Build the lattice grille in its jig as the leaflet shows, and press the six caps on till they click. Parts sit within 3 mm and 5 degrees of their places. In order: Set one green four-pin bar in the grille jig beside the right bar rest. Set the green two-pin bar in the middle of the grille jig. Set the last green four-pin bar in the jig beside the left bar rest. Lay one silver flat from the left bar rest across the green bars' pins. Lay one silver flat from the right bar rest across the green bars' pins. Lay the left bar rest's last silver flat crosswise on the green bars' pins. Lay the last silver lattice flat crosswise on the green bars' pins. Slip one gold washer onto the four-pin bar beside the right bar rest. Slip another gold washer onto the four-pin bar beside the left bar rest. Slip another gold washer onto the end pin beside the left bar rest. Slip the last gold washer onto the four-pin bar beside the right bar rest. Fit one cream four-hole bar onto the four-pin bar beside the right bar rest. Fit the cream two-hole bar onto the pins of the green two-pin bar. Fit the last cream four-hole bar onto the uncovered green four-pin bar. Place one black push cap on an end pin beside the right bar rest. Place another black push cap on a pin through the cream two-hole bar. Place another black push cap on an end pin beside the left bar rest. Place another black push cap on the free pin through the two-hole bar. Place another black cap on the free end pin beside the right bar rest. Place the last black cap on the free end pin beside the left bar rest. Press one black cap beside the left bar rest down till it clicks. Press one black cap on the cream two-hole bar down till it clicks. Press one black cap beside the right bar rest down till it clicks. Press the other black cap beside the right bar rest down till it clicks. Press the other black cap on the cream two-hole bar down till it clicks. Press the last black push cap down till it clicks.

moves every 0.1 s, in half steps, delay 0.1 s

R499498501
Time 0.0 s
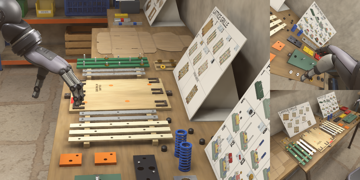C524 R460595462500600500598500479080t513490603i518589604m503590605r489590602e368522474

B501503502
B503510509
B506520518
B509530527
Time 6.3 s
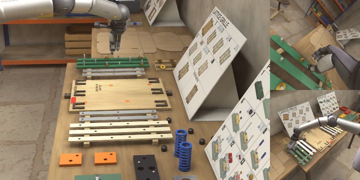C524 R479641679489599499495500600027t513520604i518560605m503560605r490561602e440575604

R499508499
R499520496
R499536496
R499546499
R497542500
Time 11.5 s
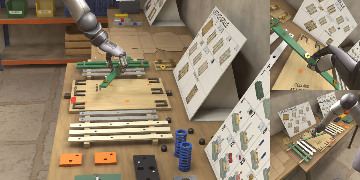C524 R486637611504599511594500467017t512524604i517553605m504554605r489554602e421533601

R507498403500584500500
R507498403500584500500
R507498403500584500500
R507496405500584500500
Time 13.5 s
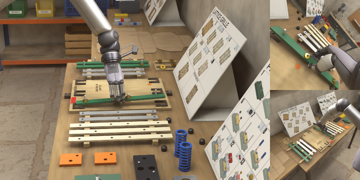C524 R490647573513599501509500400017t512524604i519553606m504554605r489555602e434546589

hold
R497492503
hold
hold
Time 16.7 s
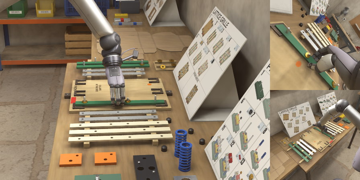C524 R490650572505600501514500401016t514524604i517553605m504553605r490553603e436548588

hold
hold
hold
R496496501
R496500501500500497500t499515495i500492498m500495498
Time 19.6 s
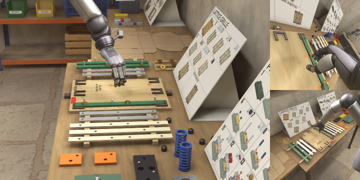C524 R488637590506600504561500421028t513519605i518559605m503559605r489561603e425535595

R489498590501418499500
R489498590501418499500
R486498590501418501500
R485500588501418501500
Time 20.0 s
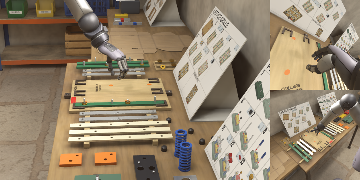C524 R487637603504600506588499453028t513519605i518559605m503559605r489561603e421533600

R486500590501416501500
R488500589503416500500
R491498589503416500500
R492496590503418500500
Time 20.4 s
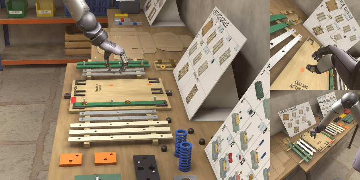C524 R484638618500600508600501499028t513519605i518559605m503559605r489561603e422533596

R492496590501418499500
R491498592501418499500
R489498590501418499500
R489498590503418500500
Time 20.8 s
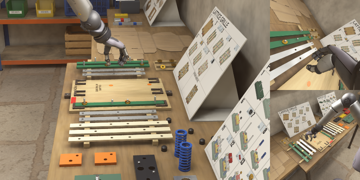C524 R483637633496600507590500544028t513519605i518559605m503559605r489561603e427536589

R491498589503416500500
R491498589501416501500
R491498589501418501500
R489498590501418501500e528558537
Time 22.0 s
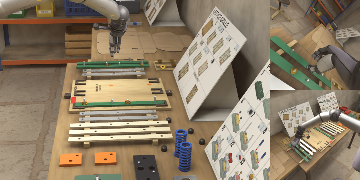C524 R479640669490599499496500600028t513519605i518559605m503559605r489561603e439563601

hold
R497500500500500500500
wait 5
R500498500
hold
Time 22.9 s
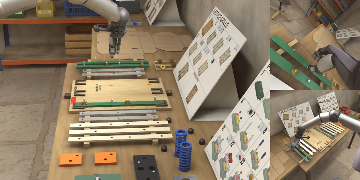C524 R479641669490599500496500600028t513519605i518559605m503559605r489561603e439564602

hold
hold
R499508499
R502520496
R502536496
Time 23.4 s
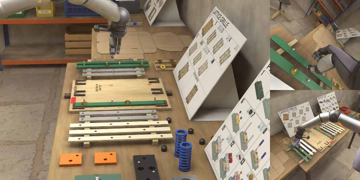C524 R479641669490599500496500600028t513519605i518559605m503559605r489561603e439564602

R500544497
R499542499
R497530500
R497516500
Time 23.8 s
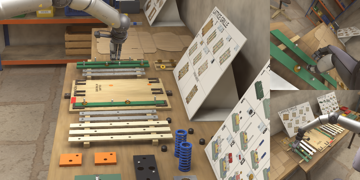C524 R480648668489599499496500600028t513519605i518559605m503559605r489561603e440569602

hold
hold
Rt499504500i500496500m500496500r500495499
Rt500505500i500495500m500495500r500494499
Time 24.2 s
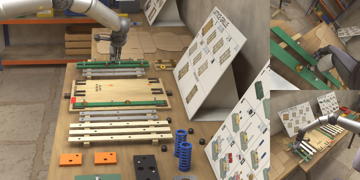C524 R480650668490599499496500600027t513520604i518559605m503559605r489561603e440571602

Ri500495500m500495500r500494500
Rt500504500i500495500m501500500r501500500
Rt500502499i500498499m500499499r500499500
Rt501510497i500495498m500497499r500498499
Rt502517494i500491497m500494498r500497499
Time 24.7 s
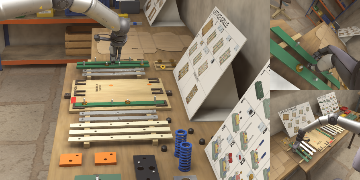C524 R480650668490599499496500600019t513523605i518555605m504556605r489556602e440571602

Rt502519494i499489497m500494498r500497499
R499498501m500494498
hold
hold
Rr501497499
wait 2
R500484500
R500468497
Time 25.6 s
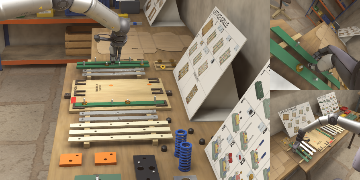C524 R480650668490599500496500600017t513525604i517554605m503555605r490556602e440571602

R500444482
R501426459
R506428422
R510446389500498500500
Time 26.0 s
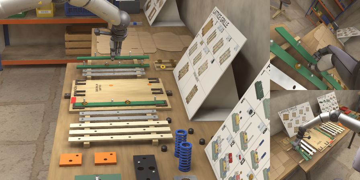C524 R480642664490599499496500600017t514525604i517555605m503555605r490554601e440565599

R515470366t500518494i500488496r500499500
R514484356500496503500
R514492353
R512494355
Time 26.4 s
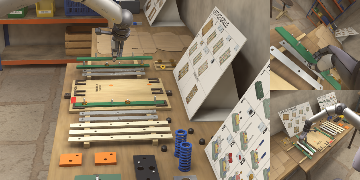C524 R483637643489599500494500600017t514525604i517554605m503555605r490555602e440557584

R512496355499498501500e492492413
R514496356e489496419
R514498356499496501500e489502424
R513504362e488510430
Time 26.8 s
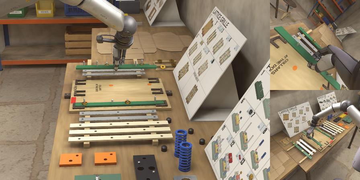C524 R485637618489599499493500600017t513525604i517554605m503555605r490555602e439555568

R509522384e497524446
R506542414e505536463
R503548452e508536482
R500542479e509528495
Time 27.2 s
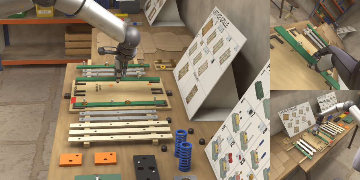C524 R487642600488599499492500600017t513525604i517554605m503555605r490555602e438558558

R497524494500500500500t499518493
hold
R497500500
hold
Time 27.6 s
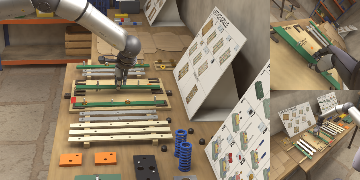C524 R487647598488599499492500600017t512525604i517554605m503555605r490555602e439562558

hold
hold
hold
hold
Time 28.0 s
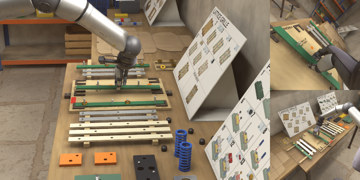C524 R487647598488599499492500600017t512525604i517554605m503555605r490555602e439562558

hold
Rt501517494r500497499
hold
R499502501500500497500
R499508499
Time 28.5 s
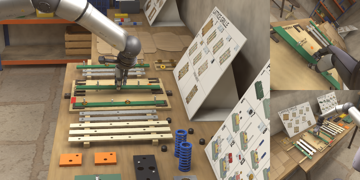C524 R487647598488599499492500600017t512525604i517554605m503555605r490555602e439562558

R499514499500500497500
R499512499500500497500
hold
hold
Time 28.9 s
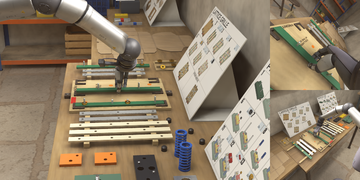C524 R488649597489599499492500600017t512525604i517554605m503555605r490555602e439563557

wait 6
R497492500
R497492500500498500500
hold
hold
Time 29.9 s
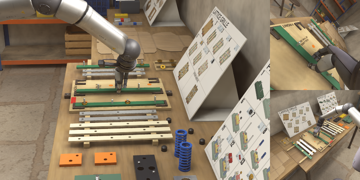C524 R487650597490599499492500600017t512525604i517554605m503555605r490555602e439563557

Ri501489496r499498500
R497498503
R497502503
hold
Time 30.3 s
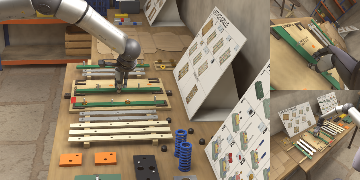C524 R487650597490599499491500600017t513525604i518554605m503555605r489555602e439563557

hold
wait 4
Rt501518494i499490497r501497499
hold
hold
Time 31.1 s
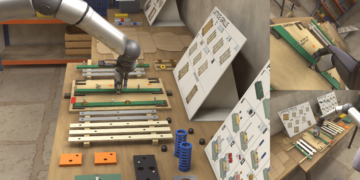C524 R487650597490599499491500600017t513525604i518554605m503554605r489555602e439564557

R499496501500500497500
R499498501500500494500t500514496i499492498m500497499r500498499
Rt500505499i500497499m500499500r500499500
Rt500499500i500501500m500501500r500501500
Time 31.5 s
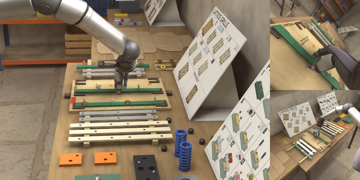C524 R488650597491600500491500600017t513524604i518554605m503554605r489554602e439564557

Rt500498500i500502500m500502500r500503500
Rt500497500i500504500m500504500r500504500
Rm500504500r500504500
Rm500502500
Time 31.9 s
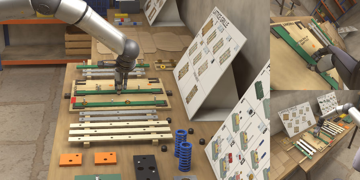C524 R488650598492600500491500600023t513521604i518557605m503557605r489558602e439563557

R497500500t500499500m500501500r500502500
R499500501t500499500i500501500
R498500507t500499500m500501500
R496498514
hold
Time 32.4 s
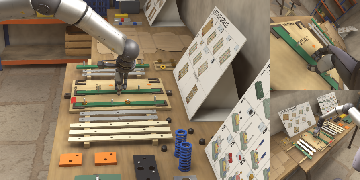C524 R488650598492600500491500600026t513520604i518559605m503559605r489560602e439564557

Rm500501501
hold
hold
R498486504
R498470504t501502500
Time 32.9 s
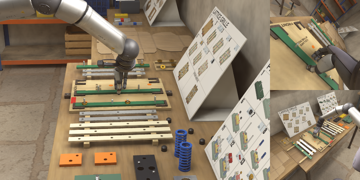C524 R487650599492600500491500600029t512518605i518559605m503559605r489560602e439563557

R496448517t501503500
R494432535
R489436572499500501500t500500499
R487450606499502501500t500499500
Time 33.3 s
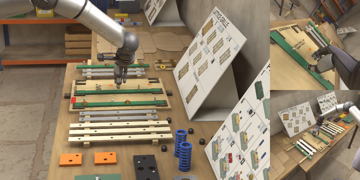C524 R487644601492600500491500600027t513520605i518559605m503560606r489560602e438559558

R483472631
R482486642500504500500
R479496645501504501500
R479498645
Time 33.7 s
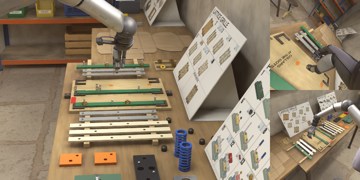C524 R485637620491600499492500600028t513519605i518559605m503560606r489560602e439554568

R479500648500504503500
R479500645
R481502629
R483508604
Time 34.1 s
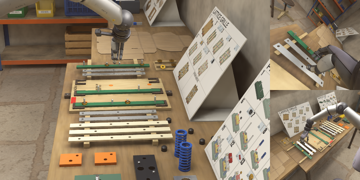C524 R482637644490599499494501600028t513519605i518559605m503560606r489560602e440556583

R489514569503502500500
R494522535
R498518513
hold
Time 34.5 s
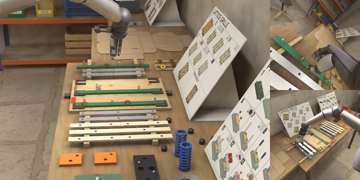C524 R481640658489599499495500600028t513519605i518559605m503560606r489560602e440560593

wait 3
R497498500
hold
hold
R497508500499500499500
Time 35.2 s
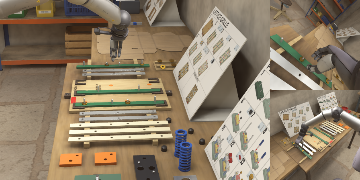C524 R481641658489599500495500600028t513519605i518559605m503560606r489560602e441561593

R497520500
R497538500
R499546501
R499540501
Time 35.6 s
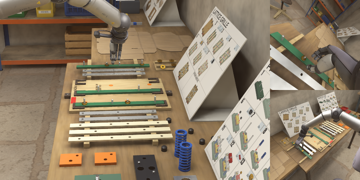C524 R480645658490599499495500600028t513519605i518559605m503560606r489560602e441563593

R499530501
R497516500
hold
hold
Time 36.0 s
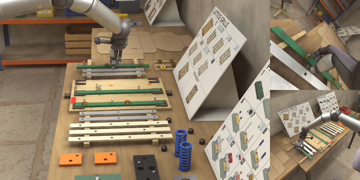C524 R480650658490599499495500600028t513519605i518559605m503560606r489560602e442567594

Rt500504500i499496500m500495500r501496500
Rt500505500i499495500m500494500r501495500
Rt500505500i500495500m500494500r500495500
Rt500505500i500495500m500499500r500495500
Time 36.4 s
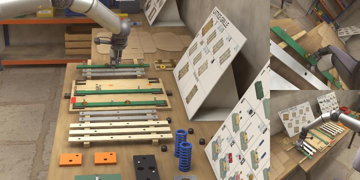C524 R480650658490599499495500600021t513522605i517556605m503556606r490557602e442567594

Rt500503499i500498499m500498499r500493500
Rt501510497i500495498m500496498r500498499
Rt501518494i500491497m500494497r500497499
Rt502520493i500491497m500494498r500496499
Ri499490497m501494498r500497499
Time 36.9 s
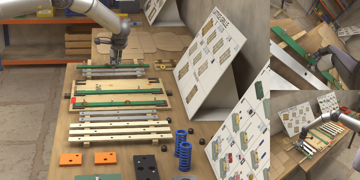C524 R480650658490599499495500600017t513524604i518553605m503554605r489554602e442567594

Rr501496499
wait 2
R499488501
R499474499
R499452490e492462494
R501432475
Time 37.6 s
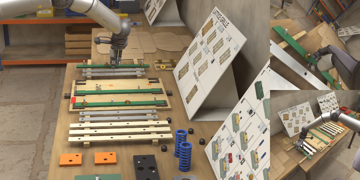C524 R481650658490599499495500600017t514524604i517554605m504554605r490554602e442567594

R506430447500498500500
R510440416
R515460390499496501500
R517478378500496503500t499518494r500497499
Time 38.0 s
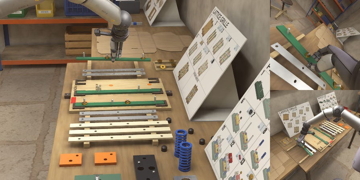C524 R482640651490600499495500600017t515525604i517554605m504554605r490553602e440558588

R517494378
R513508386501496501500
R511528410500496500500
R506544438
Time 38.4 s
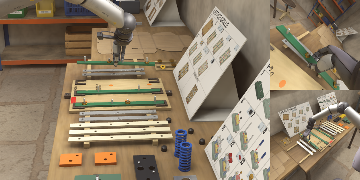C524 R485638631489599499493500600017t514524604i517554605m504554605r490553602e440556575

R502546466
R499536487
R497518497
hold
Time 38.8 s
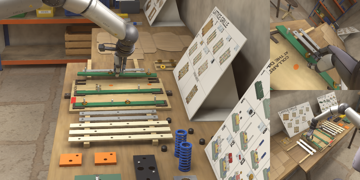C524 R486646622489599499492500600017t514524604i517554605m504554605r490553602e441561571

hold
hold
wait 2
Rt498518494
hold
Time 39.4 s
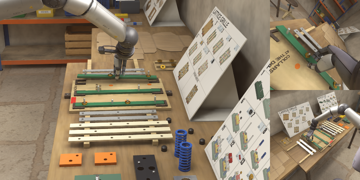C524 R486647622489599499492500600017t514524604i517554605m504554605r490553602e442562571

hold
R499500501499496499500
R499504501500492497500
R499508501500490497500
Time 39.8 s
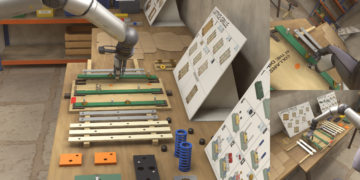C524 R486647622489599499491500600017t513524604i517554605m504554605r490553602e442562571

R499508501500490497500
R499508501
R499506501
R497504500
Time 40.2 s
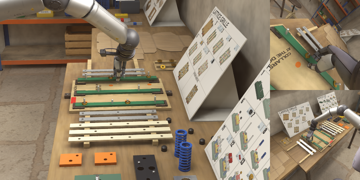C524 R486649623491600498486500599017t513524604i517554605m504554605r490553602e442564572

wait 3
Rm499495499r500496498
hold
hold
R499494501
R499492501
R499492501500502500500
R496492501500506500500
